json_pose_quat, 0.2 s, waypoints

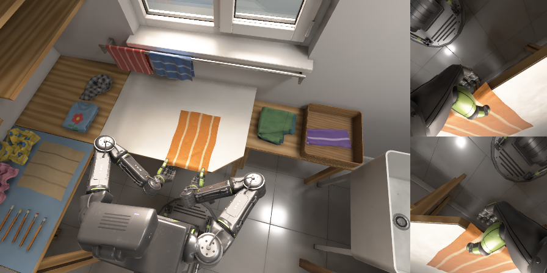R 353 -95 799, 95 0 -30, -30 1 -95, 60, tips 15 8 125, 21 83 126, 4 83 125, -13 84 122, -28 87 109. L 356 108 802, 95 -1 -31, 31 0 95, 58, tips 15 -11 124, 21 -83 125, 4 -84 125, -13 -85 121, -27 -87 109. Base. Camera 142 -238 1887, 36 16 -92, 25 -97 -7
{"right": {"position": [0.353, -0.095, 0.799], "rotation": [0.420, -0.569, 0.573, -0.414], "gripper": 0.060, "thumb": [0.015, 0.008, 0.125], "index": [0.021, 0.083, 0.126], "middle": [0.004, 0.083, 0.125], "ring": [-0.013, 0.084, 0.122], "little": [-0.028, 0.087, 0.109]}, "left": {"position": [0.356, 0.108, 0.802], "rotation": [0.418, 0.574, 0.571, 0.412], "gripper": 0.058, "thumb": [0.015, -0.011, 0.124], "index": [0.021, -0.083, 0.125], "middle": [0.004, -0.084, 0.125], "ring": [-0.013, -0.085, 0.121], "little": [-0.027, -0.087, 0.109]}, "base": [0.000, 0.000, 0.000]}

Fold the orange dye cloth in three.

{"right": {"position": [0.353, -0.095, 0.800], "rotation": [0.454, -0.543, 0.546, -0.448], "gripper": 0.056, "thumb": [0.015, 0.013, 0.125], "index": [0.021, 0.080, 0.126], "middle": [0.004, 0.082, 0.125], "ring": [-0.013, 0.085, 0.122]}, "left": {"position": [0.357, 0.107, 0.803], "rotation": [0.452, 0.548, 0.544, 0.447], "gripper": 0.060, "thumb": [0.015, -0.009, 0.124], "index": [0.021, -0.084, 0.125], "middle": [0.004, -0.085, 0.125]}}
